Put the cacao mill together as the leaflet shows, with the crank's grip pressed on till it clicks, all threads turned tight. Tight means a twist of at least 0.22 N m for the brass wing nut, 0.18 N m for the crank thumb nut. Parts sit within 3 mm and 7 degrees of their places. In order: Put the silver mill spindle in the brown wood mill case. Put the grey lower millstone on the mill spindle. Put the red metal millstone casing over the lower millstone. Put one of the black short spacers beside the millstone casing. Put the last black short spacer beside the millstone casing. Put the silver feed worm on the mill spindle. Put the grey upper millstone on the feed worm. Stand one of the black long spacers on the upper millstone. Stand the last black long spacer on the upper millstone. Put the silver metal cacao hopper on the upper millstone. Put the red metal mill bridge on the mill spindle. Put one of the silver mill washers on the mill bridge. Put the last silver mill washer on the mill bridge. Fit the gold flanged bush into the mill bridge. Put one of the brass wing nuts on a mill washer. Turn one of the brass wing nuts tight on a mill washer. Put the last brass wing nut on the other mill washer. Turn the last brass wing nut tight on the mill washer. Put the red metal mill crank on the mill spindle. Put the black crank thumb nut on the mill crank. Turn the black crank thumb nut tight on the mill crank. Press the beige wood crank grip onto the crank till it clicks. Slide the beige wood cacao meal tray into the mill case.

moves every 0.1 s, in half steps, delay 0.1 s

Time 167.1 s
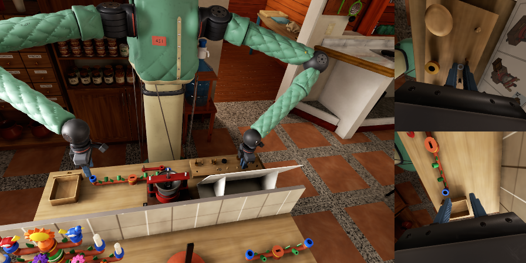C540 R402693406500600500520500402043e298586456 L582737461500600500520500402014e658605529

L485446492
L467438481
L447430466
L432422457e484494436
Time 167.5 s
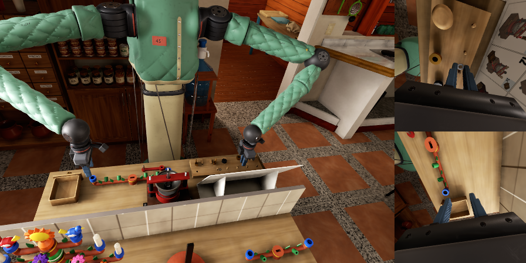C540 R402693406500600500520500402043e298586456 L578726458500600499520499402014e658603527

L414426448e476496411
L403432439
L390436430
L392440432
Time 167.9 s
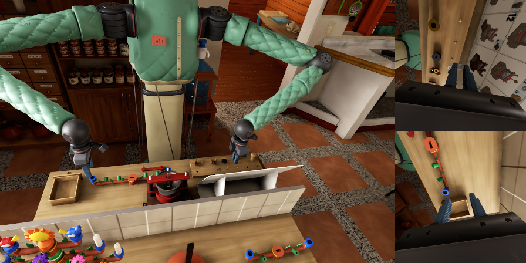C540 R402693405500600500520500402043e298587456 L560712446500600500520500402014e652603508

L390444430e441504376
L387444429e432502373
L387446429e427498376
L390448430
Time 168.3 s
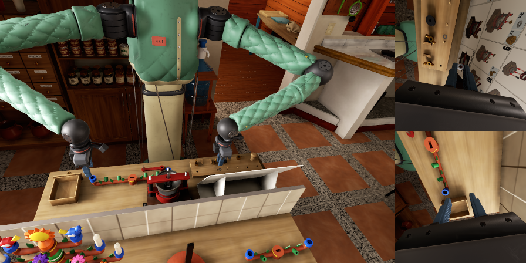C540 R402693405500600500520500402043e298586456 L537700431500600500520500402014e640603484

L392446432
L394444431
L400450437e415492405
L416462447
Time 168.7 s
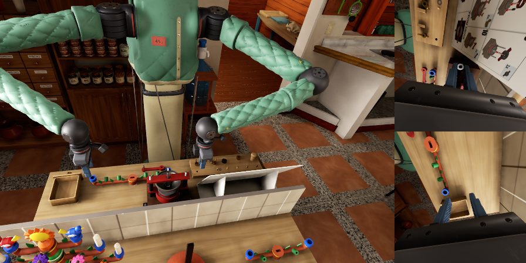C540 R402693405500600500520500402043e298586456 L514690416500600500520500402014e624602463

L437476459
L455490472
L474498485
L485504492
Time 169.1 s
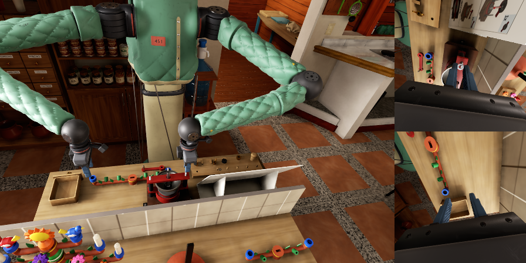C540 R402693405500600500520500402043e298586456 L501686408500600500520500402014e615602455

L495508497
L500508500
L501504502
L501500502
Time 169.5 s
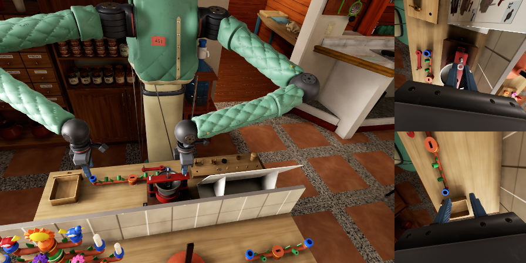C540 R402693406500600500520500402043e298586456 L500688407500600500520500402014e613603454

hold
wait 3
L503496503
hold
L503496503
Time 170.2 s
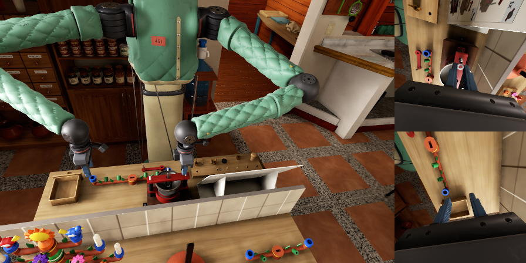C540 R402693406500600500520500402043e298586456 L500688407500600500520500402014e613603454

hold
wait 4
L503500503
L508500504
L510502505
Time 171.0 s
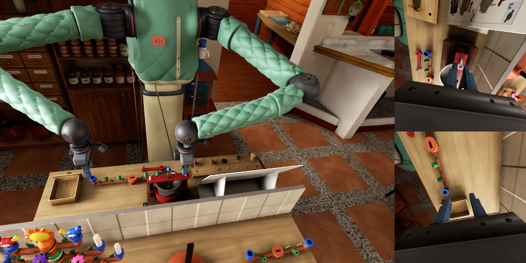C540 R402693405500600500520500402043e298586456 L500688407500600500520500402014e614603455

L508504504
L505508503
L503508503
L501508504
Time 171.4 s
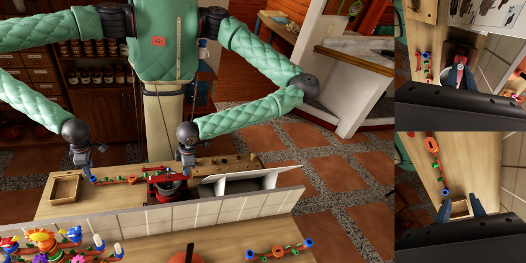C540 R402693406500600500520500402043e298586456 L501690407500600500520500402014e614604455

L501510502
L501510502
L501508504
L501508504
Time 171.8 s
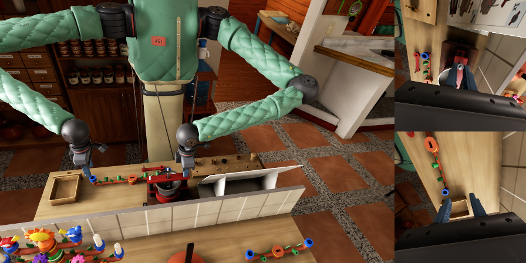C540 R402693405500600500520500402043e298586456 L501692407500600500520500402014e614605455

L503508503
L503510501
L501508502e489502491
L501506502
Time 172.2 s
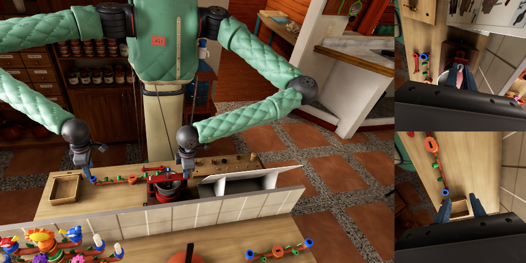C540 R402693406500600500520500402043e298586456 L501695407500600500520500402014e614606455

hold
hold
L501498504
hold
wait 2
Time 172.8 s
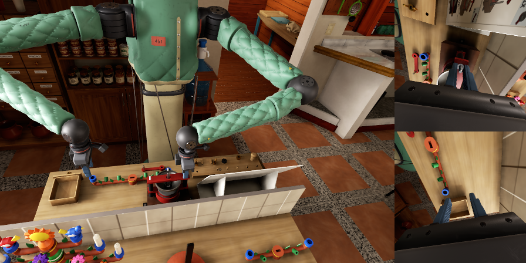C540 R402693405500600500520500402043e298586456 L501695407500600500520500402014e614606455

L501498502500500500513
hold
hold
hold
L503490503
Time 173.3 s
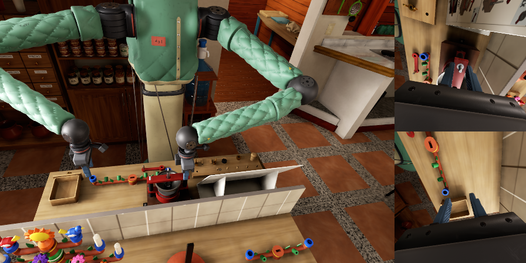C540 R402693406500600500520500402043e298586456 L501695407500600500520500402027e613606455

L503472503
L506458506
L516458516
L527470527
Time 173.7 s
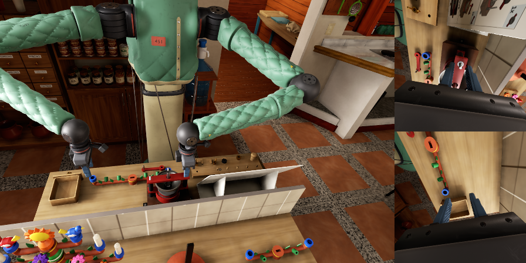C540 R402693405500600500520500402043e298586456 L502689408500600500520500402027e616603456

L543488543
L558506555e548496544
L572518567
L578528574
